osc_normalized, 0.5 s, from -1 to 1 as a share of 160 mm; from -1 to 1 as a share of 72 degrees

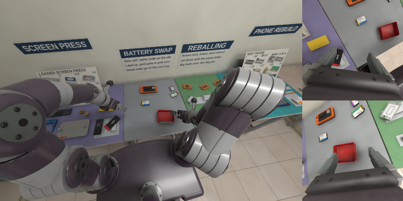R 299 -274 127, 61 6 -79, -17 -96 -20, 94. L 379 104 220, 26 -29 -92, -67 -74 4, 94. Base. Camera 21 -21 730, 57 -12 -82, -21 -98 0

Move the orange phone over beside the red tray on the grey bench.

[-0.015, 0.011, 0.008, -0.002, -0.004, 0.000, -1.00, -0.016, 0.013, 0.004, -0.001, -0.002, 0.000, -1.00, -0.001, 0.005, 0.000]
